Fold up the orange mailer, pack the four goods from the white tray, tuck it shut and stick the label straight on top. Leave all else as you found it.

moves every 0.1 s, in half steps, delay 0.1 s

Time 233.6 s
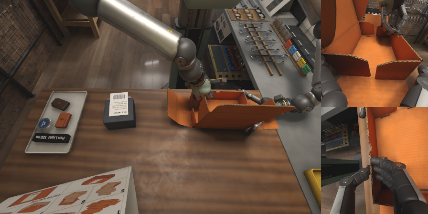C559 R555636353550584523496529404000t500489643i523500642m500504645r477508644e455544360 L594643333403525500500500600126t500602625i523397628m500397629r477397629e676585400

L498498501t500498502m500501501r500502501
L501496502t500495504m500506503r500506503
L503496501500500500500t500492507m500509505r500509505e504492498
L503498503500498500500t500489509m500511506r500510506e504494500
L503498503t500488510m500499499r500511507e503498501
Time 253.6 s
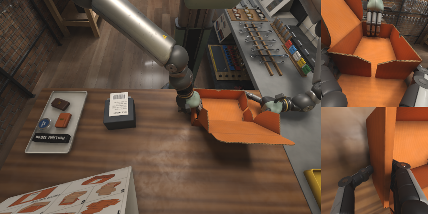C559 R538646332534594499594466497003t500490641i523511645m500511645r477511645e455538360 L595642333403524499499500600126t500595631i523404632m500406633r477406634e678584401

Lt500501500i500498499
hold
hold
L501498502
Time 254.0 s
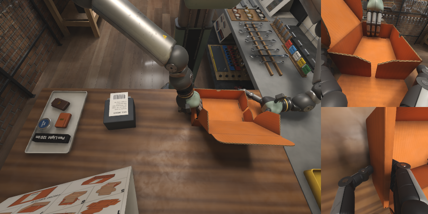C559 R538646332534594499594466497003t500490642i523511645m500511645r477510645e455538360 L595642333403524499499500600126t500600627i523401631m500402631r477401631e678584401

L505496502
L510494502
L516490502
Rt500516493i500484492r500486493 L525482502
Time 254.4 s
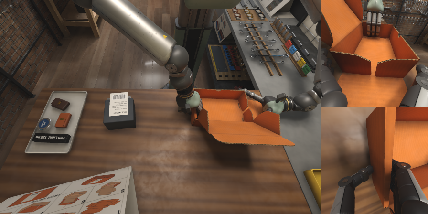C559 R538646332534594499594466497003t500490642i523511645m500511645r477510645e455538360 L597642333403524499499500600126t500600627i523401631m500402631r477401631e678584401

L534466502
L536456501
L521470502
L505488502
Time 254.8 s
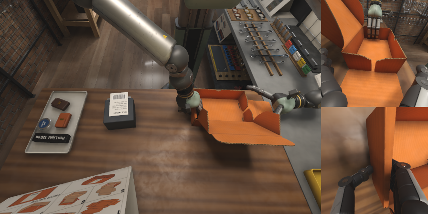C559 R538646332534594499594466497003t500490642i523511645m500511645r477510645e455538360 L603635333403524499499500600126t500600627i523401631m500402631r477401631e682580403

hold
hold
Rt500515494i500484491m500484492 L506480499500502489500t500498501i500501500m500502501r500502501
L513460499499504478500t500495504i500505503m500506503r500506503
L511450506498506470500t500492507i500509505m500509506r500509506
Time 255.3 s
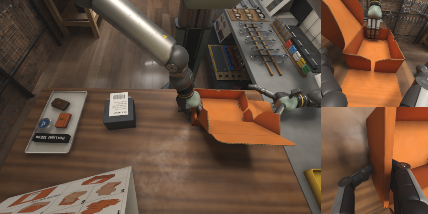C559 R538646332534594499594466497003t500490642i523511645m500511645r477510645e455538360 L605633333404527500500500600126t500600628i523401631m500402632r477402631e683578404

L506450517496506467500t500490509i500511507m500510507r500510507
L502450528492508462500t500490509i500512508m500511508r500511508
L496454539491510460500t500489508i500511508m500511507r500511507
L488460556489512461500t500488508i500511507m500512507r500511507
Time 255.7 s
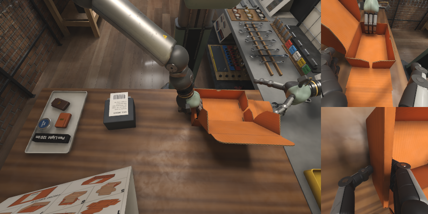C559 R538646332534594499594466497003t500490642i523511645m500511645r477510645e455538360 L606623336413550503505503600126t500591635i523412638m500413639r477413639e689568406

L478470569487512462500t500487507i500512506m500512505r500511505
L466478570486514465500t500487505i500512504m500512504r500512504
L458480567487514466500t500488503i500511502m500510502r500512502
L451484562489514466500i500509501m500509501r500510501e482486455
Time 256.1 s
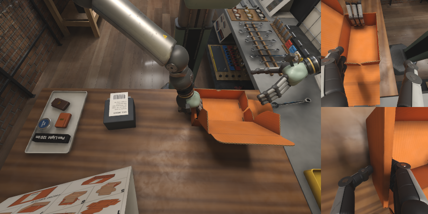C559 R538646332534594499594466497003t500490642i523511645m500510645r477510645e455538360 L602617350431572504515508598126t500577644i523426646m500428646r477427646e693561408

L441488555491514465500t500497500i500509500m500509500r500509500e471474430
Rt500514495i500483491m500484491r500486493 L431492542492514468500t500498500i500505500m500504500r500504500e447472403
L425496527496512471500t500495500i500505500m500504500r500504500e428470388
L419500515499512474500t500492500i500504500m500504500r500504500e410462383
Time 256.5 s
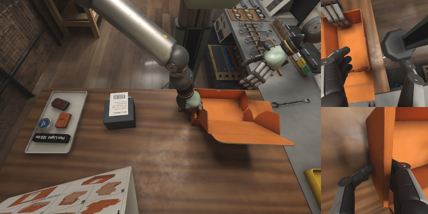C559 R538646332534594499594466497003t500490642i523511645m500510645r477510645e455538360 L592615360450586504526510596114t500570645i523437647m500438647r477438647e686557394

L418502504501510478500t500494500i500501500m500500499r500501500e398452390
L420506497504508479500t500492502i500506501m500505501r500505501e390444403
L423510495504508480500t500501500i500501500m500501500r500501500e386444418
L425510494503508481500t500498500i500501500e384442434
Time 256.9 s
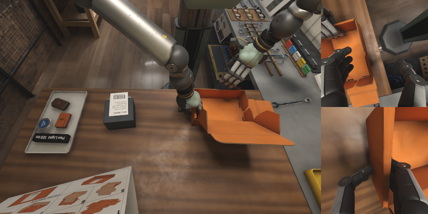C559 R538646332534594499594466497003t500489642i523510645m500510645r477510645e455538360 L572616362469595509536503593104t500563646i523441647m500441647r477441647e665546370

L431512492503506483500t500496500i500502500m500502500r500501500e388440447
L446516492504504485500t500484501i500508501m500508501r500507501e406450466
L458518490504502489500t500499499i500499500m500499500r500499500e418468480
L471520493505502491500e439490486
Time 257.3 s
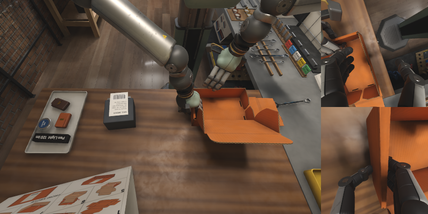C559 R538646332534594499594466497003t500489642i523510645m500510644r477510645e455538360 L557619360483598513540495591095t500558646i523445647m500445647r477444647e641534359

L480518494502502495500r500496499
L488524499501500497500
L494520501501500497500
L498512501
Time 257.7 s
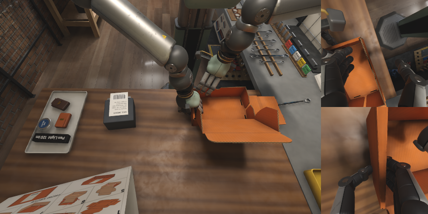C559 R537646332534594499594466497003t500489642i523510645m500510644r477510645e455538360 L552624359488598516541490591100t500560645i523442647m500442647r477442647e631534356

hold
hold
hold
hold
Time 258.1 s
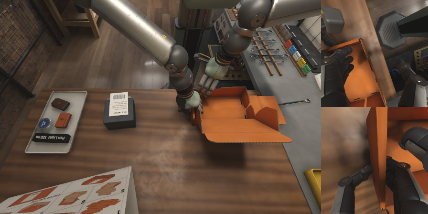C559 R537646332534594499594466497003t500489642i523510645m500510644r477510645e455538360 L552625358489598516541490591100t500560645i523442647m500442647r477442647e629535356

hold
L503498501
hold
hold
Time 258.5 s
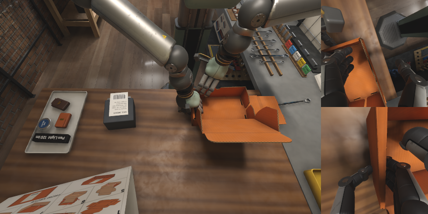C559 R537646332534594499594466497003t500489642i523510645m500510644r477510645e455538360 L552625358489598516541490591100t500560645i523442647m500442647r477442647e629534356

hold
L496508511500498515500
L491516519500496529500
L493514514501498522500
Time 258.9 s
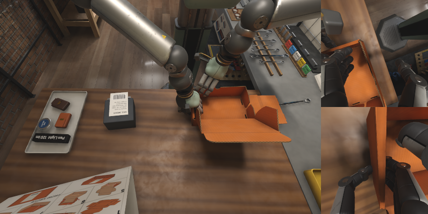C559 R537646332534594499594466497003t500489642i523510644m500510644r477510645e455538360 L551627360482597516541493591100t500560645i523442647m500442647r477442647e632536356

L492510506
L492510501
L495512502
L501512502
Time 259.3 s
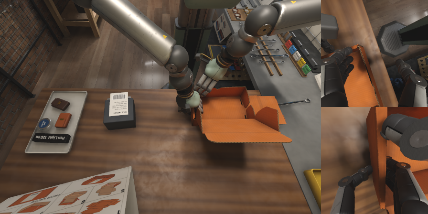C559 R537646332534594499594466497003t500489643i523510644m500510644r477510645e455538360 L549629361475595516541495591100t500560645i523442647m500442647r477442647e637541358

L508514503
L514514502502498499500
L516512502
L517512499
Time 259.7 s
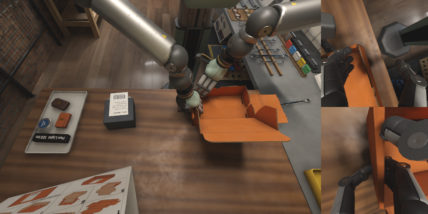C559 R537646332534594498594466497003t500488643i523509644m500509644r477509645e455538360 L549630361473595515541497591100t500560645i523441646m500442647r477442647e639542358

L515510500i500502501
hold
L503500503i500501500
hold
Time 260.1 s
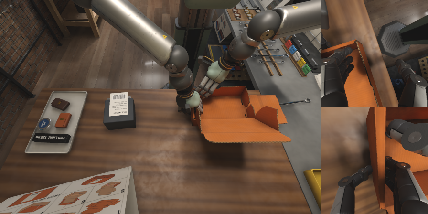C559 R537646332534594499594466497003t500488643i523510644m500509644r477509645e455538360 L552632360474595516540496591100t500560645i523442647m500442647r477442647e640543358

hold
Rt500516494i500483491 L506494499501500506500
L512490497500498515500
R502506504502500504500 L513492499502496523500
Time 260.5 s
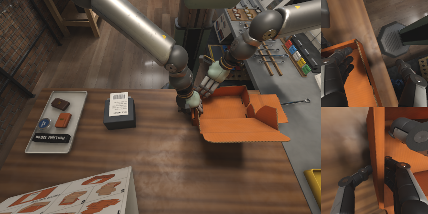C559 R537646332534594499594466497003t500488643i523509644m500509644r477509645e455538360 L552631360471594516540496592100t500560645i523442647m500442647r477442647e641543359

R503506503501500508500 L510498502501496526500e562522527
R503506503501498513500 L505502502501496526500
R503506503500498515500 L501502502502496523500
R503506503501500517500 L497500503501498513500
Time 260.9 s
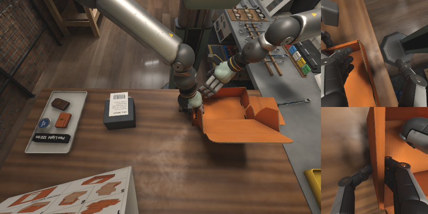C559 R538646332528596499596472497003t500488643i523510644m500509644r477509645e458537358 L554631360454587515537503593100t500560645i523442647m500442647r477442647e655548365

R503506503501500517500 L495500502
L493500503501500502500
R499506503502500504500 L493502503
hold
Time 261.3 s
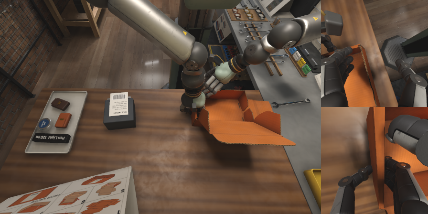C559 R538646332519598499598481497003t500488643i523509644m500509644r477509645e465535355 L553631360450585516537504593100t500560645i523442647m500442647r477442647e658550366

R499506503501500502500 L498500501
hold
hold
L496500502
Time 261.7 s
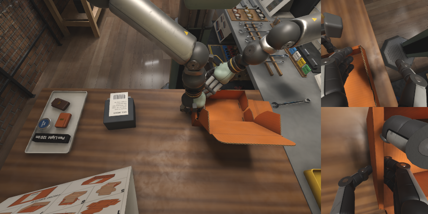C559 R538646332518598500598482497003t500488643i523509644m500509644r477509645e466535355 L552631360450585516537504593100t500560645i523442647m500442647r477442647e657550366

L491500500500498500500
L491504500
L498508501
L501510502
